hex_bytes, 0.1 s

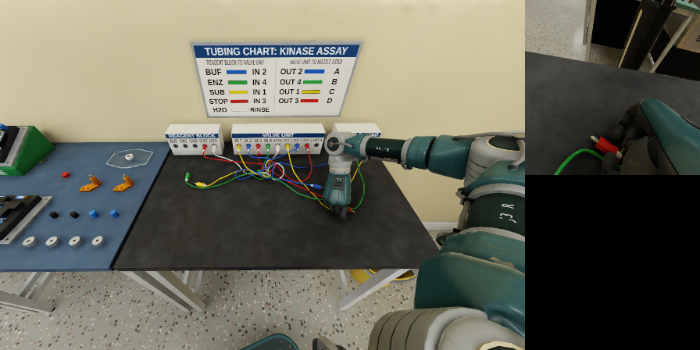R 267 540 358, 32 95 -2, -37 11 -92, 10, tips 17 29 106, 18 64 107, 6 43 74, -10 40 66, -22 39 60. Base. Head -20 46. Camera 541, 0 72 69, 100 0 0

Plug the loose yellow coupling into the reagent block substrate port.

7F28008187C88097ECE7A800800800800800800800800800800800800800800800800800800800800
